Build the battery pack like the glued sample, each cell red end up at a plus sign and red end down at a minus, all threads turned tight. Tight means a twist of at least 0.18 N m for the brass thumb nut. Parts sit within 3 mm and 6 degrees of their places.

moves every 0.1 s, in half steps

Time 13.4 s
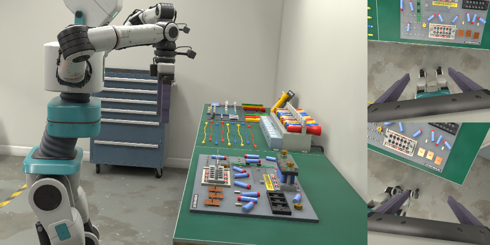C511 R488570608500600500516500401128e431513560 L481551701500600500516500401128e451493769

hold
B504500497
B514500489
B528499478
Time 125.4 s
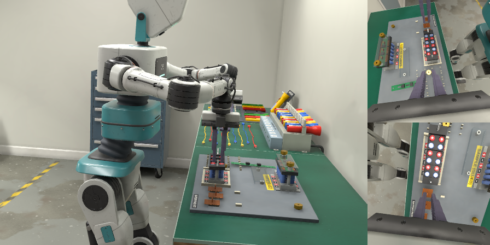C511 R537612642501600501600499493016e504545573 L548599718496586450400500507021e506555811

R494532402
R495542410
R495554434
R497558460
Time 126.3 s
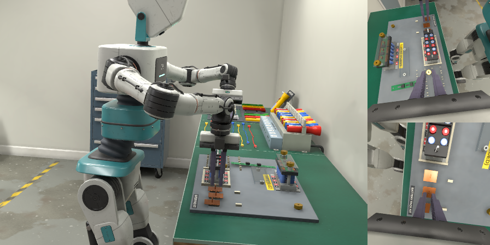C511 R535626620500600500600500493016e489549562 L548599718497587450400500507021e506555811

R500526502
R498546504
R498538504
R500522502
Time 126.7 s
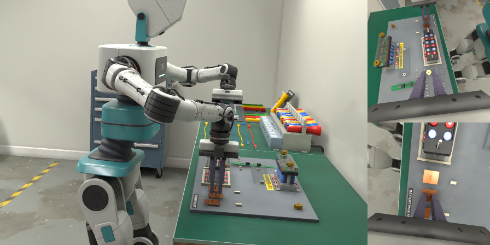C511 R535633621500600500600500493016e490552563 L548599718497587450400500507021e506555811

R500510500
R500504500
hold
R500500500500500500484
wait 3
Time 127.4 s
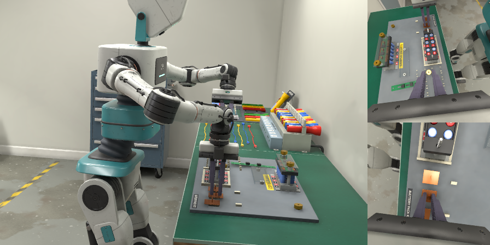C511 R535634621500600500600500493016e490553563 L548599718497587450400500507021e506555811

hold
hold
R500496500
R500484500
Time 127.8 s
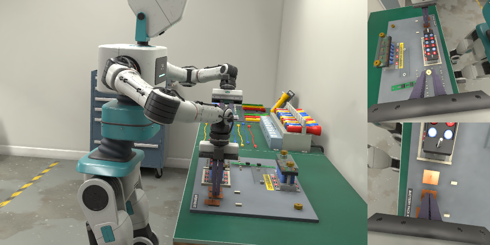C511 R535634621500600500600500493002e490553563 L548599718497587450400500507021e506555811

R500468500
R500448504
R501432512e510470501
R502422528e525466512
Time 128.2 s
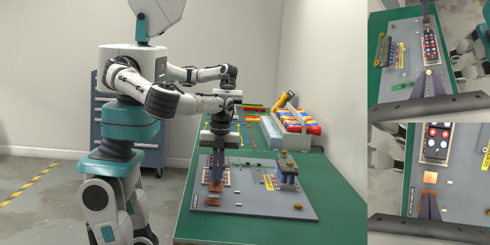C511 R535623622501600500600499493002e490548562 L548599718496587450400500507021e506555811

R504418546e538470523 L500500500
R505428566e553472538
R506444582
R507460592
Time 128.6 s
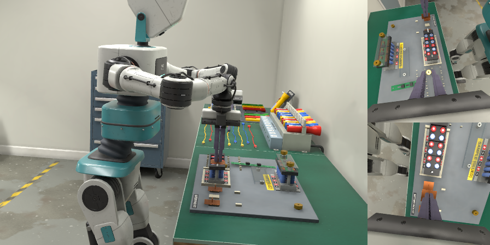C511 R536609633500600500600500493002e501542570 L548599718497587450400500507021e506555811

R507478598
R508502600
R507522594
R505542566
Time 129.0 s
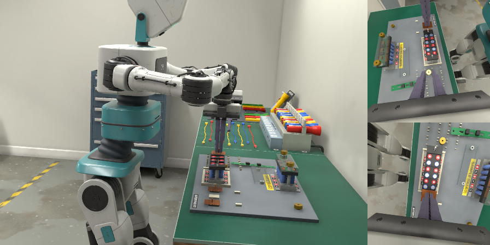C511 R538607657500600499600500493002e515543586 L548599718497587450400500507021e506555811

R503554538
R501538516
hold
hold
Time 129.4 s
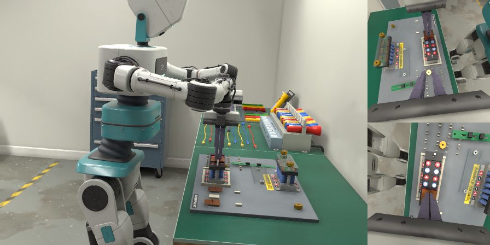C511 R538615662500600500600500493002e517547591 L548599718497587450400500507021e506555811

hold
R500510500
R500520502500500498500
R500520502e500504502
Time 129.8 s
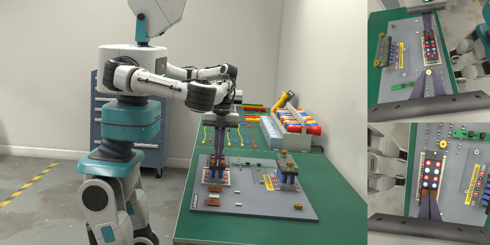C511 R538617663501600500600499493002e517548591 L548599718497587450400500507021e506555811

R500516500500500500512
hold
hold
hold
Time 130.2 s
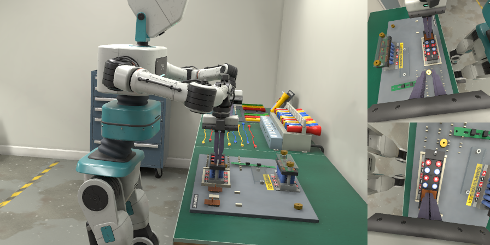C511 R538619663501600500600499493002e517549591 L548599718497587450400500507021e506555811

R500500500
hold
R500498500 L500498494500500500495
R500480500 L493484460
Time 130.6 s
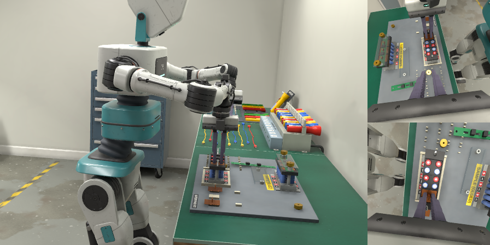C511 R538619663501600500600499493014e517549591 L548599717497587450400500506021e507555810

R500462494 L488472423
R497456464500500500503 L487480403e570512441
R493458430 L486494397e569516431
R489472409 L484504393e564522421
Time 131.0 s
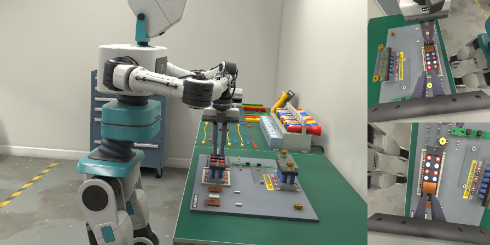C511 R538610655501600500600499493014e513544583 L545595697496587450400500507016e521559798

R488490401 L484510393
R488502399 L486512395
R488510399 L484516397
R488516401 L484522397
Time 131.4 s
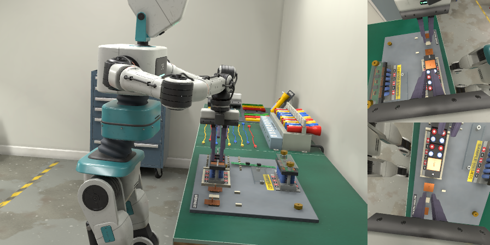C511 R535609632501600501600499493017e497543567 L541598674496587450400499507016e533563778

R486520401498500502500 L486526399
R489528403 L486532401
R491542410e433500465 L487540403
R492560426 L487550409
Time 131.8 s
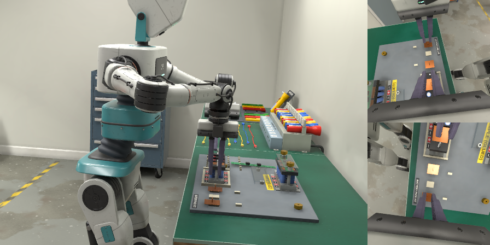C511 R532616611500600500600500493017e481544557 L538606651496587451400499507016e537568757

R494570446 L488562417
R496548472 L491578438
R499514492 L495586460
L499556482
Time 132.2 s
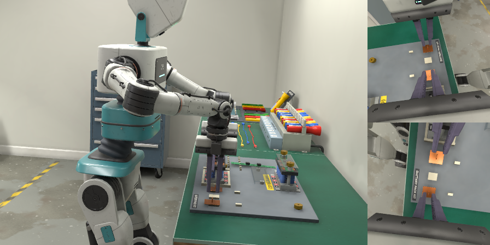C511 R532626603500600500600500493017e476547555 L536620637496587451400499507016e535575744

L500520496
R500500500
hold
hold
hold
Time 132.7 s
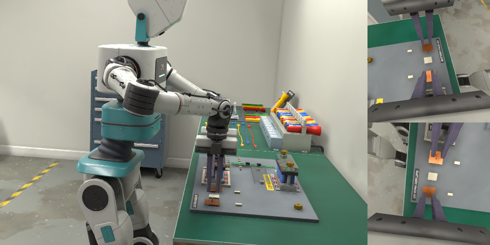C511 R532626603500600500600500493017e476547555 L536624636497587450400500507016e534576744

L502524500
L502546500e492514503
L500542500e494512502
L502524500
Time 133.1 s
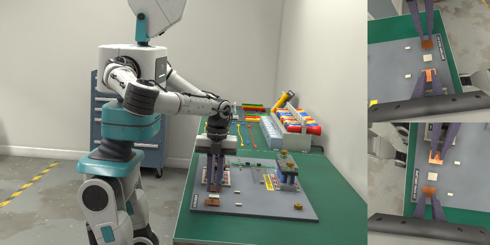C511 R532626603500600500600500493017e476547555 L536631636496587450400500507016e533578744

L500510500
hold
hold
L500500500500500500484
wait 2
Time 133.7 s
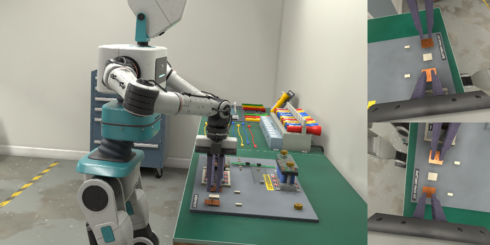C511 R532626603500600500600500493017e476547555 L536633636497587450400500507016e532579744

hold
hold
hold
L500496500
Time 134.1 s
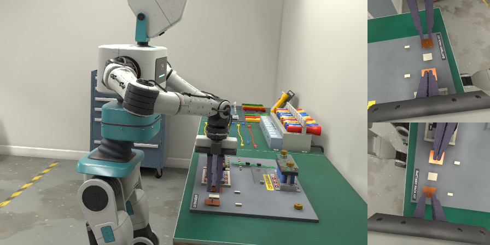C511 R532626603500600500600500493017e476547555 L536633636497587450400500507002e532579744

L500484500
L498466502
L489442515
L478426530
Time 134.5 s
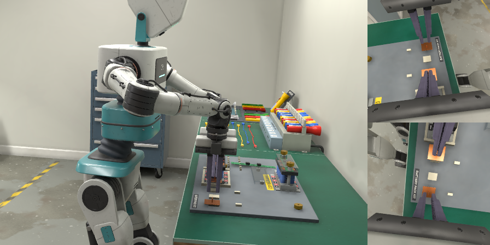C511 R532626603500600500600500493017e476547555 L534623638497586450400500506002e534576745

L470430550
L465442569
L472456582
L481468592
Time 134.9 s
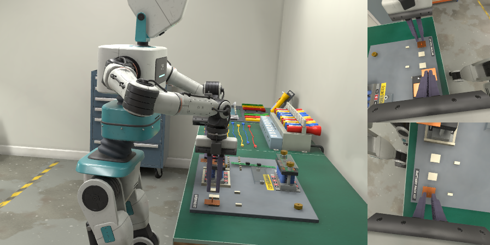C511 R532626603500600500600500493017e476547555 L528611654497586450400500506002e535572758

L497476594
L511484595
L525494594
L539504589
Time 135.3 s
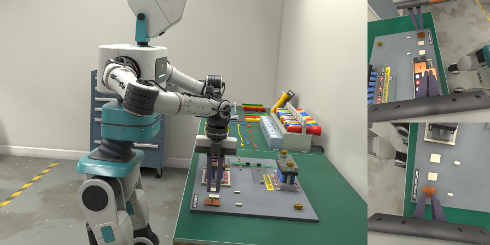C511 R532626603500600500600500493017e476547555 L530608673497586450400500506002e530569779

L550520576
L551534562e468488553
R500500500 L531526536
L511508511
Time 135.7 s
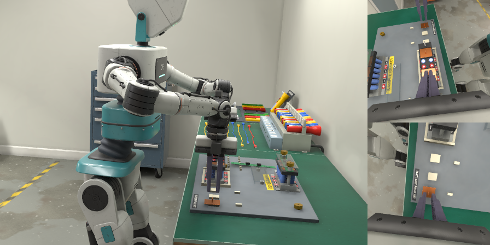C511 R532626604500600500600500493017e476547555 L540613686496586450400499507002e523567791

hold
hold
R500524502 L500510500500500498500
R498548504 L500520498
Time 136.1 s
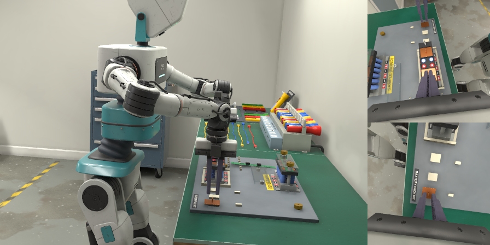C511 R531629604500600500600500493017e476547555 L540614686497587450400501507002e523567791

R498542502 L500522498
R500524500 L500516500
R500510500 L500508500
hold
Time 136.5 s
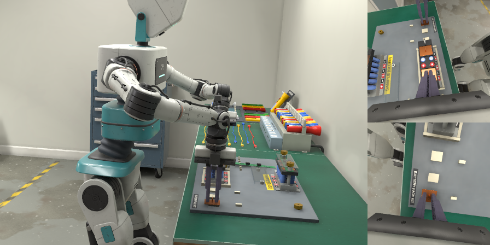C511 R531634604500600500600500493017e477550555 L540617686497587450400501507002e522568791

hold
R500500500500500500483 L500500500500500500512
hold
hold
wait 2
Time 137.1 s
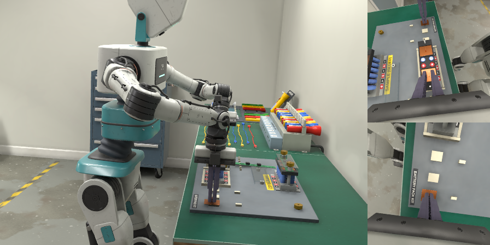C511 R531634604500600500600500493003e477550555 L540617686497586450400501507014e522568791

hold
R500496502 L500498500
R500484502 L500482500
R500466504 L500464500502502498513
